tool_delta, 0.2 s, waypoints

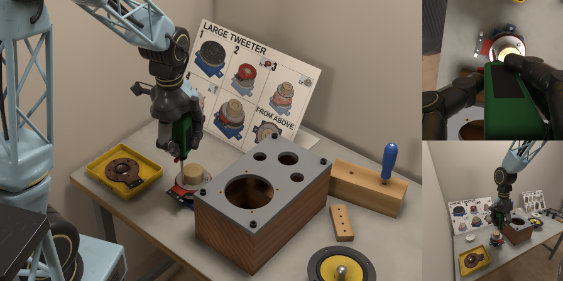R -91 911 1071, 6 100 3, 46 -6 89, 35, tips 0 -21 176, 30 22 179, 0 38 179, -30 17 179. Camera 1125, -1 65 76, 100 2 0

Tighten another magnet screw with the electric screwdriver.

R500499505501500500485t500519493i500493498m500476494r500500500
